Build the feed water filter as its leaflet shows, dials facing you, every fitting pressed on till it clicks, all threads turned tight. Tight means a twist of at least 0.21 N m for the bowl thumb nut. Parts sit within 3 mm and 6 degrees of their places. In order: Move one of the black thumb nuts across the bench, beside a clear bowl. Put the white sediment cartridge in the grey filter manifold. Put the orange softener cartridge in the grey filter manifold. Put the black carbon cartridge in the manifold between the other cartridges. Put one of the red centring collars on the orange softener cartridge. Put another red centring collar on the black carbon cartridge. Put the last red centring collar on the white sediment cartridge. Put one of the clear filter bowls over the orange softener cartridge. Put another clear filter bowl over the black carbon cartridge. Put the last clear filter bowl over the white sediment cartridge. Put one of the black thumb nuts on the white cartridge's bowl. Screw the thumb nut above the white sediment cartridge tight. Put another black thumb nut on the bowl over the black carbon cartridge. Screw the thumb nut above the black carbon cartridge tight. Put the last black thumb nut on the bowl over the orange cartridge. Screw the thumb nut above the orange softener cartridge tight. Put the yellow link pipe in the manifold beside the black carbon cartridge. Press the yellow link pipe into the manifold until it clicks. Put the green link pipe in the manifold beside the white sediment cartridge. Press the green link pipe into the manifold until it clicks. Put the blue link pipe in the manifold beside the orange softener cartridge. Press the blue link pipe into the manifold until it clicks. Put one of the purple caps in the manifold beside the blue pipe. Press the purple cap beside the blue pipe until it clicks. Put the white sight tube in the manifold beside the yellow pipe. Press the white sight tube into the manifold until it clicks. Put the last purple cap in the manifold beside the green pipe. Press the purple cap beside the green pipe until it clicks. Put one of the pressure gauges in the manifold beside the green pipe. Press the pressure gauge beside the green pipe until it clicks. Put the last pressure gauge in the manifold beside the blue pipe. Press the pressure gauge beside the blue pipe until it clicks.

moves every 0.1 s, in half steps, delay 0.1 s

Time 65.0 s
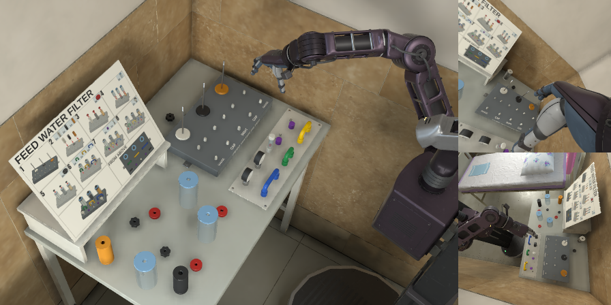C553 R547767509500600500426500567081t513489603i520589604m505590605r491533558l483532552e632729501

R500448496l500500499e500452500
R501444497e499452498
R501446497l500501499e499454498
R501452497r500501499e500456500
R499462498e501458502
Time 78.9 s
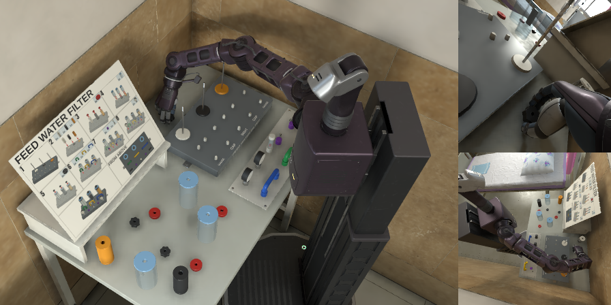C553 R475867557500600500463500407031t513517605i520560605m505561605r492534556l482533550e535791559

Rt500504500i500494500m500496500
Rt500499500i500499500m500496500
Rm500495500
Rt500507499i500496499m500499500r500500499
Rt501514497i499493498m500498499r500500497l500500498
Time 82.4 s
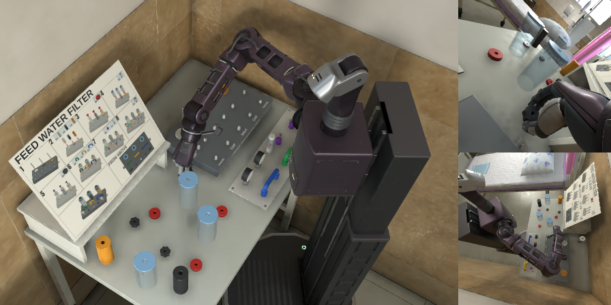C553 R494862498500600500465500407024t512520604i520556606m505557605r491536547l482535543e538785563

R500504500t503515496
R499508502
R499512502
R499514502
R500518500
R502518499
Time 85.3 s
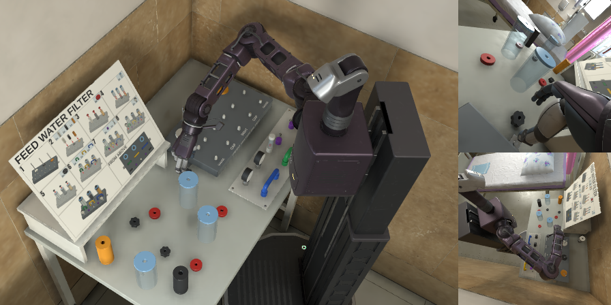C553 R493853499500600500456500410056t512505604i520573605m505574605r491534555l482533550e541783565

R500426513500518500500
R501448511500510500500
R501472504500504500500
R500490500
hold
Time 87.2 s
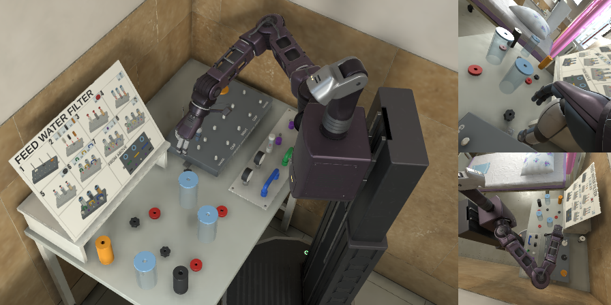C553 R497839506500600501437500422056t512505604i520573605m505574605r491534556l482533550e560776565

B509534432
R500500498 B508532436
B506527446
B505520459
B503512475
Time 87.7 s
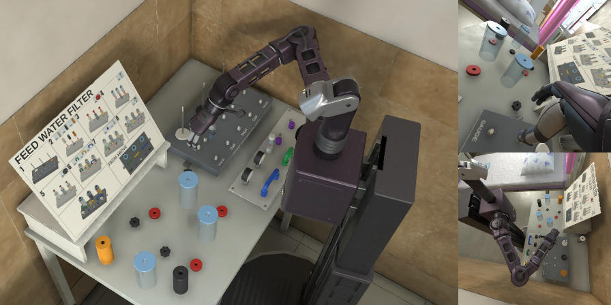C553 R505839510500600501422500437056t512505604i520573605m505574605r491534556l482533550e578776556

hold
hold
hold
hold
hold
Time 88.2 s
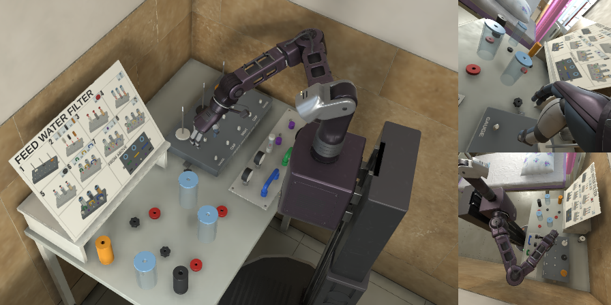C553 R507839511500600500419500441056t512505604i520573605m505574605r491534556l482533550e582776554

hold
hold
hold
R494474502500506500500
R484450507500514500500
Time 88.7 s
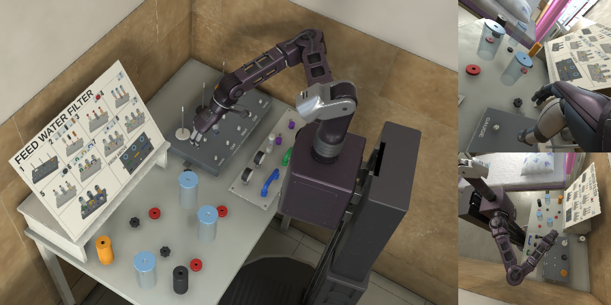C553 R507839511500600501419500441056t512505604i520573605m505574605r491534556l482533550e581776554

R467436516500526500500
R450440526500534500500
R428448537500538500500
R415456544500538500500
R407468551500534500500
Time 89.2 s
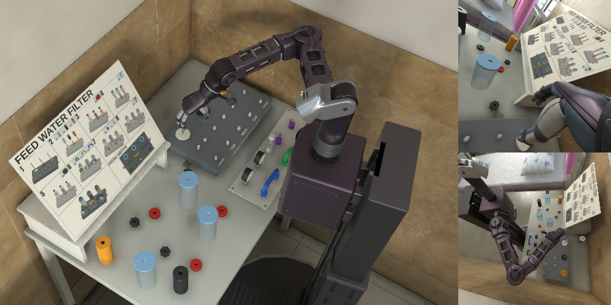C553 R495824518500600500407500463056t512505604i520573605m505574605r491534556l482533550e578772554

R404476555500532500500e431490489
R402488555502528502500e425494483
R400498555502526502500e424498479
R402514555502524502500e420504474
R406528555502522500500e421516468
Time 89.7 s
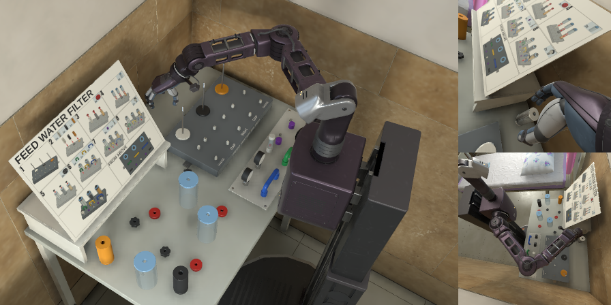C553 R470821532500600499401500488056t512505604i520573605m505574605r491534556l482533550e560771551

R417554548502518500500e423528463
R434574537502514502500
R460576523502508502500
R483564509502504502500
R496538502
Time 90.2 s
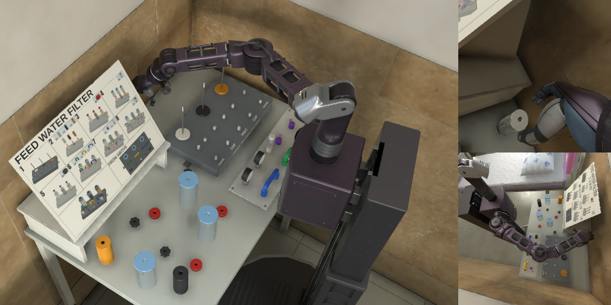C553 R453835542501600499400501501056t512505604i520573605m505574605r491534556l482533550e543778542

hold
hold
hold
R500522496
R498544496
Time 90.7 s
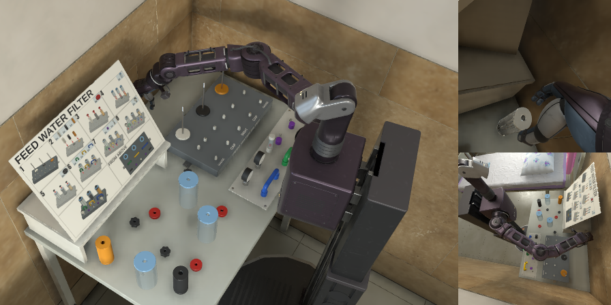C553 R453839542500600500400500501056t512505604i520573605m505574605r491534556l482533550e542780541

R498554496
R500546498
R502528498
hold
hold
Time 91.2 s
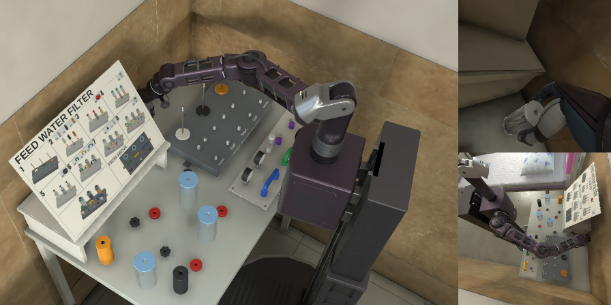C553 R453849542500600500400500501056t512505604i520573605m505574605r491534556l482533550e540786538

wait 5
Rt500505500i500495500m500495500
hold
Rt500505500m500495500
Rt500505500i500495500m500495500
Rt500504500i500495500m500495500
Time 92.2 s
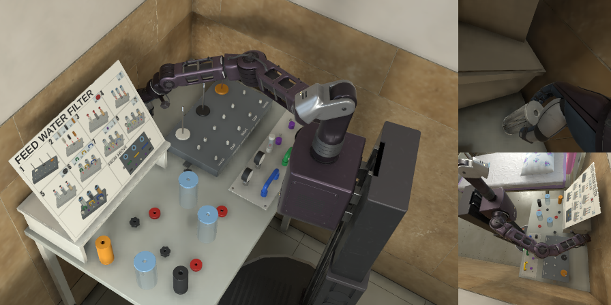C553 R453849542500600500400500501047t512510604i520569605m505569605r491534556l482533550e540786538

Rt500504500i500495500m500495500
Rt500504500i500495500m500496500
Rt500504500i500495500m500496500
Rt500499500i500499500m500495500
Rt501504500i500498500m500499500
Rt501512498i500496499m500497499r500500498l500500499
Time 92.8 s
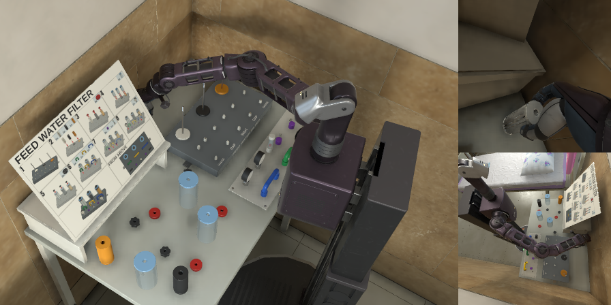C553 R453849542500600500400500501038t512512605i520562606m505562605r491534556l482533550e540786538

Rt501519496i499492498m500495498l501500498
R502484500500502502500m500494498r500500497
R502460504t501517497i499489498m500491498l501501498
R507430508500506500500r500500498l501500498
R511406511500508500500r500500498e522446522
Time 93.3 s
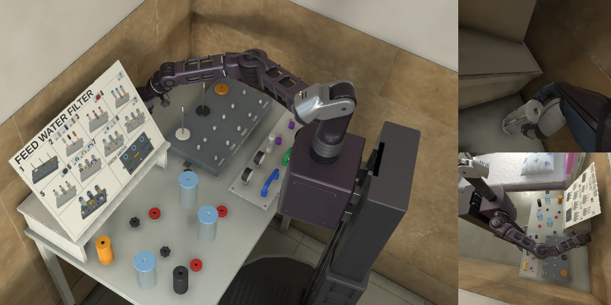C553 R453846543499600500400499502035t512515604i520562605m505562605r491534553l482533548e541785539

R523394508502510500500i499490498r500500498l500500498
R534392502500510500500
R550400492500510500500i499491498r500500498l500500498
R561406486500508500500
R571414477500508500500t502518496r500501498l500501498
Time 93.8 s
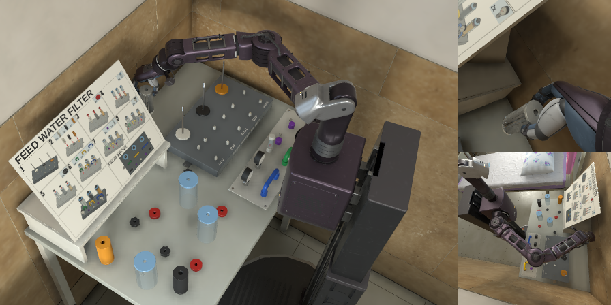C553 R459821544499600500401499510035t512514604i520561605m506561605r492534550l482533545e550772546

R578422470500508498500
R584430466500506498500e572472521
R586440464500506498500e571474517
R578460466498506500500r500501499l500501499
R562484471
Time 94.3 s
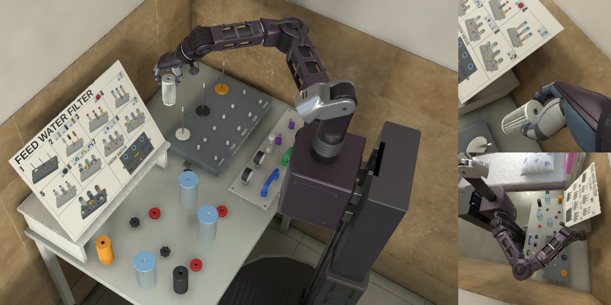C553 R479803538499600501401499517035t512514604i520561605m506561605r492534548l482534543e567764552

R539500481500502498500
R517504491
hold
hold
hold
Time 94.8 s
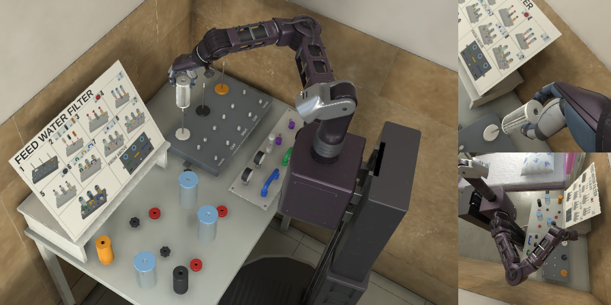C553 R488801534499600501402499519035t512514604i520561605m506561605r492535547l482535542e574764553

hold
hold
R500508496
R502520498502500502500
R502528498
R500532498502500502500
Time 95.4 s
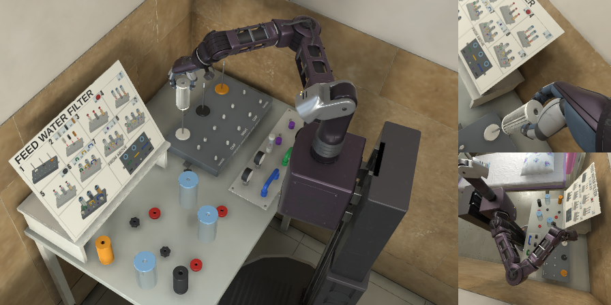C553 R488804534499600501402499519035t512514604i520561605m506561605r492535547l482535542e574764553

R500546498
R500562498
R502580498
R502592498
R502596498e492524499
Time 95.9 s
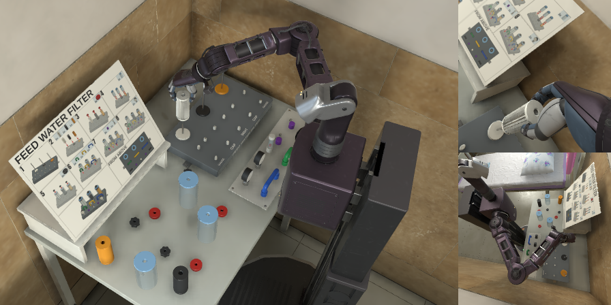C553 R488822534499600502402498519035t512514604i520561605m506561605r492535547l482535542e574771554

R500592498e488526497
R500574496t503518496m499492497r500501499e488522497
R502556496e496522498
R502528498
hold
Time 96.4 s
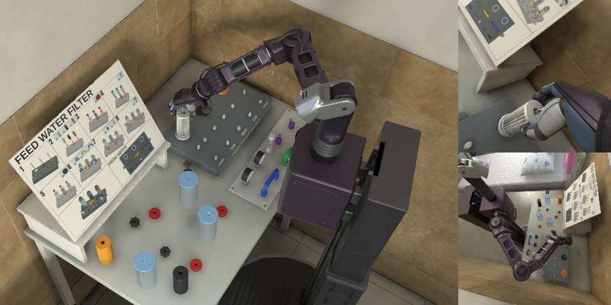C553 R488838534499600502402498519035t514514604i520562605m505561605r492536547l482535542e572775553

R500498498
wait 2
Rt500509499i499495499m500496499
Rt499500500i500499500m500499500
Rt500498500i500502500m500502500
Rt500496500i500504500m500504500
Rt500491500i500512500m500512500r500500501l500500501
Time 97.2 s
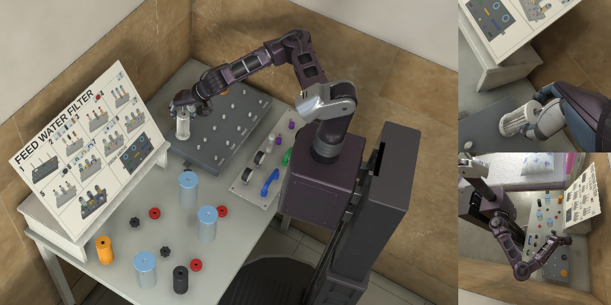C553 R488839534499600502402498519038t513512605i520562605m505562605r492536547l482535542e572776553

Rr500497503l500499502
Rt499495500i500507500r500498505l501498505
Rr500499503l500499503
Rr500500502
Rt500501500r500501503l500500501
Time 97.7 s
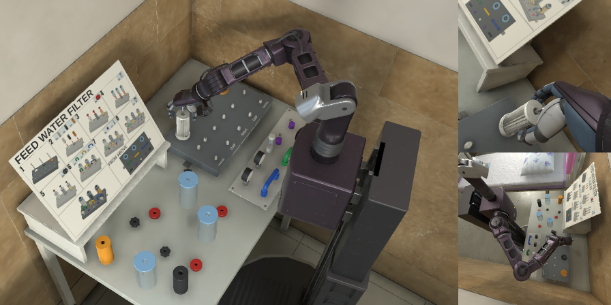C553 R488839534499600502402498519057t513504605i520574606m505574605r492534551l482533546e572776553

R500484498
R500460498l500500501
R499440482502492502500r500500502l500500501
R497430452508478503500l500500501
R492438422512468505500l500500501
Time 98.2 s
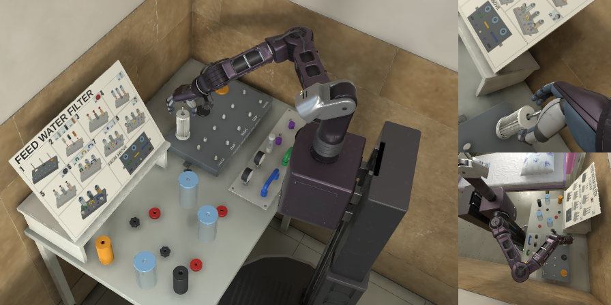C553 R487830532498600503401497516056t513505605i520574606m505574605r492535554l481533547e573774553

R489456401513464507500r500499501l501499502
R486476389513464507500e449492490
R486490387512464505500e437492485
R484496385512464505500l500500501
R482500385513464507500
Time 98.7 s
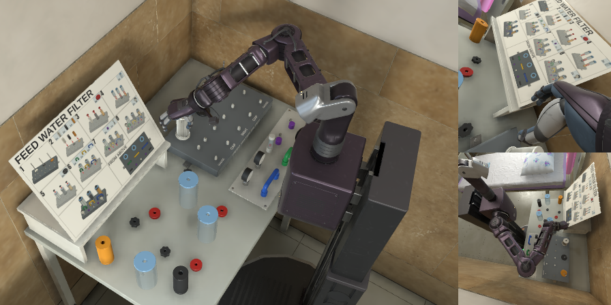C553 R484822507490599513402492484056t513505605i520574606m505574605r492534556l482532550e563771551

R478504389511466507500
R474508390511466507500
R470508392513464507500e416504452
R466510392513464507500e416500444
R462512394513464507500
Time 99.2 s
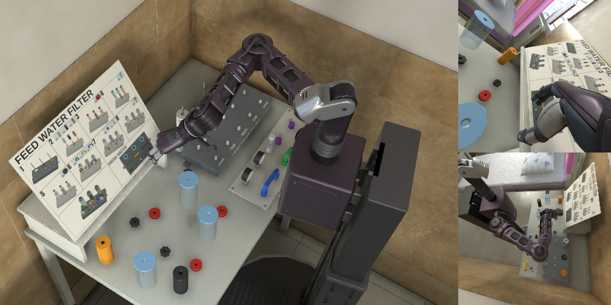C553 R477824480479596519412490453056t513505605i520574606m505574605r492534556l482533550e542773542

R456514395513464507500
R453514399513464507500
R449514399513464507500
R445516404513464507500e440494422
R441516408513464507500
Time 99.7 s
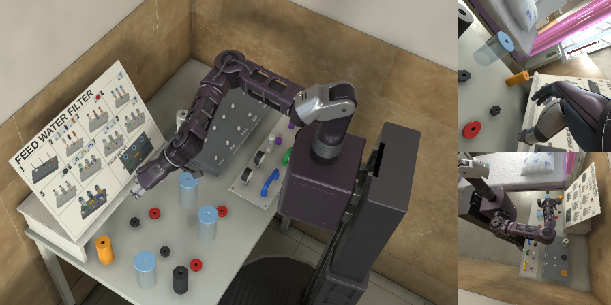C553 R465827454467592521432492427056t513505605i520574606m505574605r492534556l482533550e522774524

R437518410511464507500
R434518413511464507500
R434522415511466507500
R432524417513468507500
R441528430508476505500e480534411
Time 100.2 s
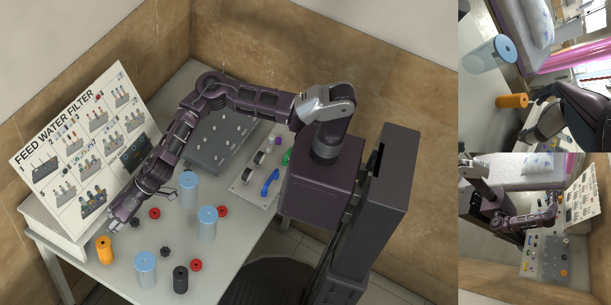C553 R448833432457588518457498410056t513505605i520574606m505574605r492534556l482533550e510773501

R454530449e491550432
R474526472e499546460
R487512489500500502500
hold
hold
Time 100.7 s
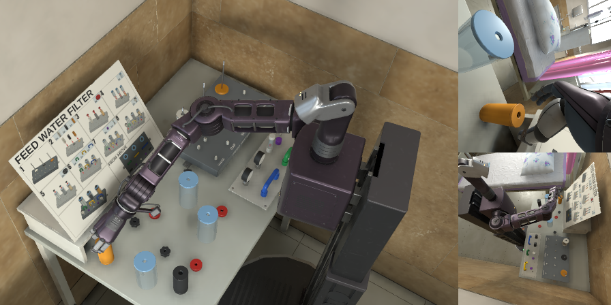C553 R439838422453587517465500406056t513505605i520574606m505574605r492534556l482533550e507781486

R502500502
R502504502
R502524502e504526500
R502544502e508548495
R500554502e512556493
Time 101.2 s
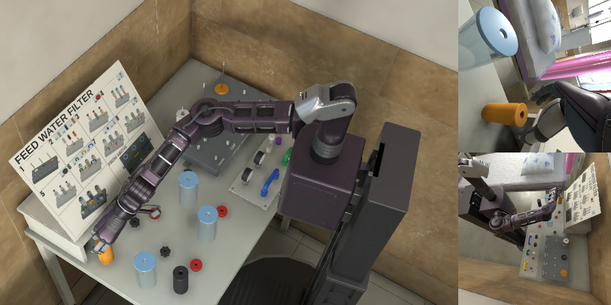C553 R439841422453587517465500406056t513505605i520574606m505574605r492534556l482533550e508783486

R500548500e513552491
R502530498
hold
hold
hold
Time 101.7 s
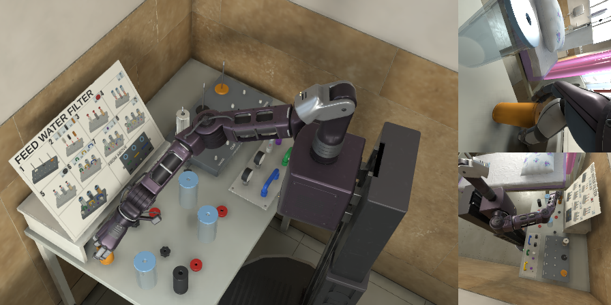C553 R439849423453587517465500406056t513505605i520574606m505574605r492534556l482533550e510793484

Rt500505500i500496500m500495500
hold
Ri500496500m500495500
Rt500504500i500495500m500495500
Rt500504500i500495500m500495500
Rt500504500i500495500m500495500
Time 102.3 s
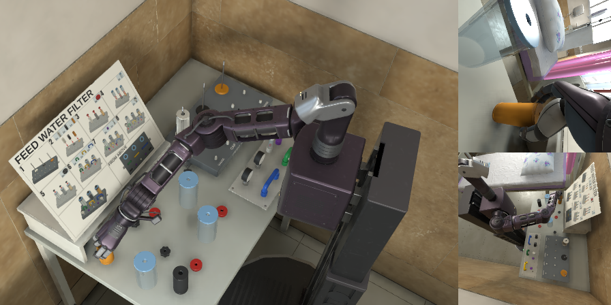C553 R439849423453587517465500406046t513510605i520569606m505568605r492534556l482533550e510793484

Rt500504500i500495500m500495500
Rt500504500i500494500m500498500
Rt500499500i500494500m500501500
Rt500503500i500498500m500498500
Rt500510499i499496499m500495499r500500498l500501499
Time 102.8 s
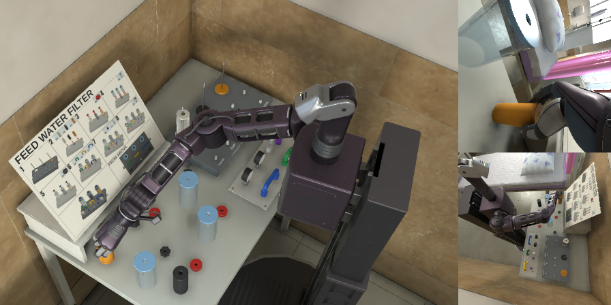C553 R439849423453587517465500406038t513512605i520562606m505564605r492534556l482533550e510792484

Rt501514498i499495499m500493499l501500498
R506496498t501511498i499496499m500496499r500500497
R514492495t501512498i499495499m500495499l501500498
R520490493i499494499m500495498r500500498l501500498e505510514
R524492492r500500498e507518514
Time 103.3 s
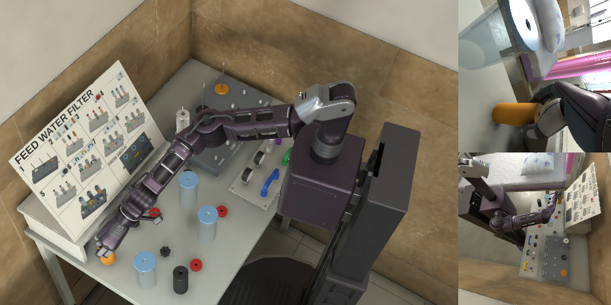C553 R441849422453587517465500406036t513514605i520562606m505563605r492534553l483533548e510792485

R527496492t500512498m500494498r500500498l500500498e509520513
R527498490t501514497i499493498r500500498l500500498e509518509
R527502490t501516497i499492498m500493498r500500498l500500498e509520507
R523508490r500500498l500500498e510524505
R518508493r500501498
